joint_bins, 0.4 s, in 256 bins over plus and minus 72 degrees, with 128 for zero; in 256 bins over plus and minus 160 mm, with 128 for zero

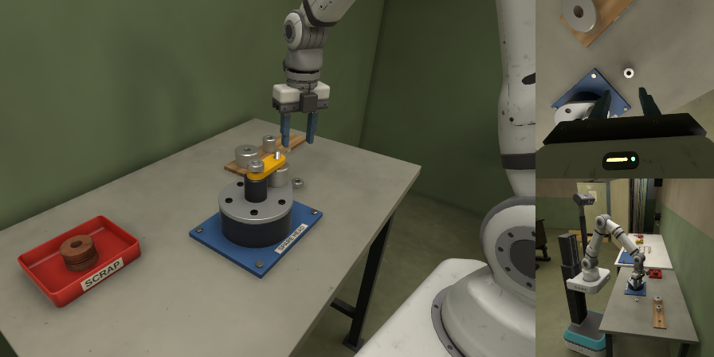R joints 12 20 111 0 48 8, 527 -101 133, 0 0 -100, -35 -94 0, 50. Torso joints 462. Base. Camera 73 395 432, 64 -57 -52, -66 -75 2

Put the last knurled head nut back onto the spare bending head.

130 139 131 127 113 77 116 128 128 128 128
